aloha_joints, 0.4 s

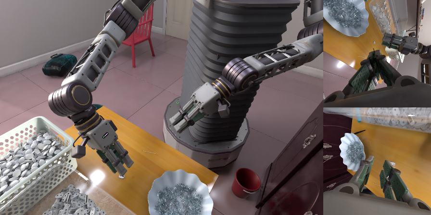R joints 5 45 3 71 74 -74 22, 538 -534 648, 29 41 -86, -60 -63 -50, 28. L joints 42 -4 -78 72 48 -34 -91, 469 -351 725, 18 -78 -60, 28 -55 79, 1. Torso joints 292. Camera 836 -472 1119, -74 13 -65, 15 99 3
[0.737, -0.067, -1.362, 1.251, 0.835, -0.595, -1.589, 0.01, 0.083, 0.778, 0.046, 1.248, 1.290, -1.289, 0.375, 0.25, 0.292]

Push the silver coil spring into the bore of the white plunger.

[0.821, -0.049, -1.474, 1.280, 0.746, -0.621, -1.731, 0.00, 0.261, 0.803, -0.277, 1.215, 0.904, -1.298, 0.371, 0.25, 0.292]
